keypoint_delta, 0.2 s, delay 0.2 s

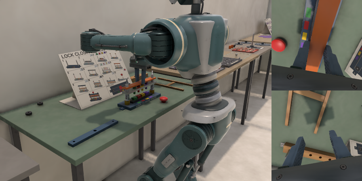R 139 321 1565, 0 100 0, -16 0 -99, 50. L 22 387 1269, -1 100 -1, -77 0 63, 29. Base. Camera 502, 0 33 94, 100 0 0

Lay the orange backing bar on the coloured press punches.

R500500500 L501506500522499482477499519 B500500500
